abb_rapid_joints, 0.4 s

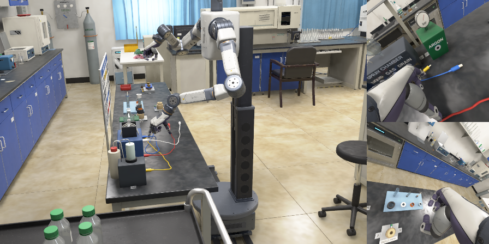R joints 31 54 -29 138 32 -115 78, 436 -288 334, 0 0 -100, 84 -55 0, 12, tips 17 28 107, 18 66 108, 6 44 74, -10 40 66, -21 39 60. L joints -5 41 -21 99 30 -47 29, 449 296 23, -8 -15 -99, -100 0 8, 72, tips 15 12 123, 15 -106 124, 6 -43 74, -10 -40 66, -21 -39 60. Torso joints 907. Base. Camera 587 2205 725, -13 -94 -32, -99 15 -3
T_ROB_R: MoveAbsJ [31.5,53.5,-29.5,138.4,32.4,-115.0,77.7], vmax, fine, tool0;
T_ROB_R: g_MoveTo 12.4;
T_ROB_R: Set_thumb [17.0,27.6,106.5];
T_ROB_R: Set_index [17.7,66.4,107.8];
T_ROB_R: Set_middle [6.1,43.5,74.2];
T_ROB_R: Set_ring [-9.7,40.2,65.9];
T_ROB_R: Set_little [-21.3,39.1,59.7];
T_ROB_L: MoveAbsJ [-4.8,41.5,-20.6,99.3,29.5,-46.6,28.6], vmax, fine, tool0;
T_ROB_L: g_MoveTo 71.8;
T_ROB_L: Set_thumb [15.1,12.3,123.0];
T_ROB_L: Set_index [15.3,-105.6,123.8];
T_ROB_L: Set_middle [6.0,-43.5,74.2];
T_ROB_L: Set_ring [-9.6,-40.2,66.4];
T_ROB_L: Set_little [-20.9,-38.9,59.7];
Set_torso [907.0];
Set_base [0.0,0.0,0.0];

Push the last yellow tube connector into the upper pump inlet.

T_ROB_R: Set_thumb [17.1,27.5,106.5];
T_ROB_R: Set_index [17.7,66.4,107.9];
T_ROB_R: Set_middle [6.5,43.8,74.3];
T_ROB_R: Set_ring [-9.8,40.3,65.3];
T_ROB_R: Set_little [-21.0,39.1,59.5];
T_ROB_L: MoveAbsJ [-4.9,41.1,-20.8,98.3,29.7,-45.2,28.2], vmax, fine, tool0;
T_ROB_L: Set_thumb [15.0,12.0,123.1];
T_ROB_L: Set_index [15.4,-105.7,124.1];
T_ROB_L: Set_middle [6.3,-43.3,74.7];
T_ROB_L: Set_ring [-9.5,-40.4,66.6];
T_ROB_L: Set_little [-20.6,-38.7,59.8];
Set_base [0.0,0.1,0.0];
